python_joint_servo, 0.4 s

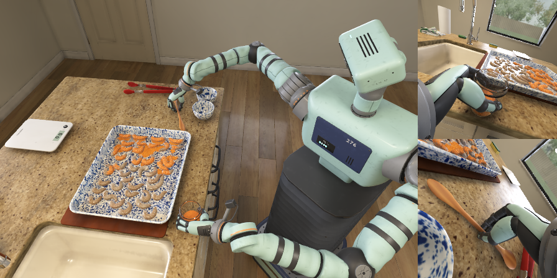R joints -46 78 47 100 96 -57 28, 334 -637 923, -1 0 -100, 94 -35 -1, 5, tips 13 28 104, 17 45 105, 4 46 105. L joints 69 17 -45 72 -121 42 -137, 589 -149 958, -23 -84 -50, -97 26 0, 51, tips 13 -8 104, 17 -71 105, 3 -73 105. Torso joints 214. Camera 786 218 1720, -41 -56 -72, -80 60 -1
right.servo_j([-0.809, 1.364, 0.818, 1.741, 1.680, -0.993, 0.487])
right.gripper.move(0.005)
right.move_thumb(0.013, 0.028, 0.104)
right.move_index(0.017, 0.045, 0.105)
right.move_middle(0.004, 0.046, 0.105)
left.servo_j([1.197, 0.305, -0.785, 1.251, -2.116, 0.737, -2.399])
left.gripper.move(0.051)
left.move_thumb(0.013, -0.008, 0.104)
left.move_index(0.017, -0.071, 0.105)
left.move_middle(0.003, -0.073, 0.105)
torso.move(0.214)

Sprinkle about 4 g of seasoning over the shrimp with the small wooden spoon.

right.servo_j([-0.836, 1.365, 0.974, 1.754, 1.783, -1.143, 0.503])
right.gripper.move(0.000)
right.move_thumb(0.014, 0.036, 0.102)
right.move_index(0.017, 0.039, 0.102)
right.move_middle(0.004, 0.042, 0.104)
left.servo_j([1.273, 0.345, -0.769, 1.309, -2.147, 0.813, -2.317])
left.gripper.move(0.036)
left.move_thumb(0.015, -0.036, 0.099)
left.move_index(0.017, -0.053, 0.103)
left.move_middle(0.003, -0.061, 0.103)
